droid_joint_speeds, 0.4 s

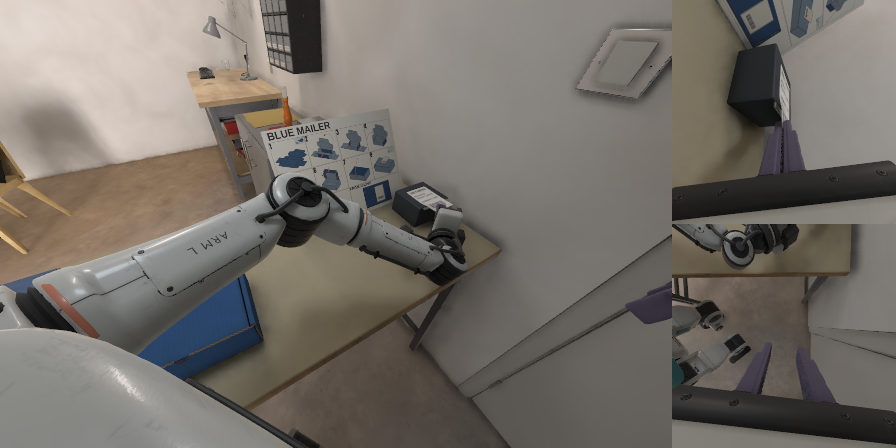R joints 118 62 -95 109 -70 95 5, 423 -269 223, 10 14 -99, 69 -72 -3, 40. L joints 83 -7 -120 62 9 -67 27, 721 -42 78, 98 3 -20, 20 1 98, 1. Torso joints 316. Base. Camera 146 33 472, 68 29 -67, 40 -92 0

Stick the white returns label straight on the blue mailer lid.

[0.00, 0.00, 0.00, 0.00, 0.00, 0.00, 0.00, 0.68, 0.03, 0.10, 0.11, 0.12, -0.02, 0.02, 0.15, 1.00, 0.000, 0.000, 0.000, 0.000]
